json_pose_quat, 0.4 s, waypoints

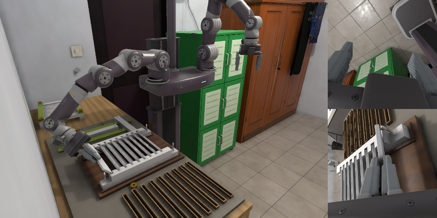R 258 -625 106, 74 43 -52, 0 -77 -64, 7. L 326 210 354, 0 0 -100, -71 -70 0, 94. Base. Camera 948 -782 592, -75 53 -39, 58 81 -2
{"right": {"position": [0.258, -0.625, 0.106], "rotation": [0.313, -0.861, 0.137, -0.377], "gripper": 0.007}, "left": {"position": [0.326, 0.210, 0.354], "rotation": [0.001, 0.923, -0.385, 0.000], "gripper": 0.094}, "base": [0.000, 0.000, 0.000]}

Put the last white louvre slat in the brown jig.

{"right": {"position": [0.258, -0.621, 0.099], "gripper": 0.000}, "left": {"position": [0.326, 0.209, 0.354]}}
